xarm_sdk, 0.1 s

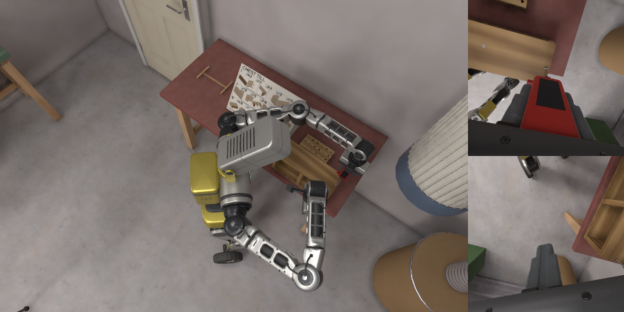R 329 -143 351, 0 0 -100, 22 98 0, 0. L 541 4 328, 0 0 -100, 74 -68 0, 42. Base. Camera 34 -481 1580, 2 43 -90, 100 -7 -2
right.set_servo_cartesian([329.0, -143.2, 351.0, -179.8, -0.1, 167.2])
right.set_gripper_position(0)
left.set_servo_cartesian([541.1, 4.5, 328.1, -179.9, 0.0, 47.4])
left.set_gripper_position(323)
base.move(0.0, 0.0, 0.0)

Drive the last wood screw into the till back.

right.set_servo_cartesian([329.0, -143.2, 350.9, -179.8, -0.1, 167.2])
left.set_servo_cartesian([541.1, 4.5, 320.6, -179.8, 0.0, 47.4])
left.set_gripper_position(246)
base.move(0.1, 0.0, 0.0)
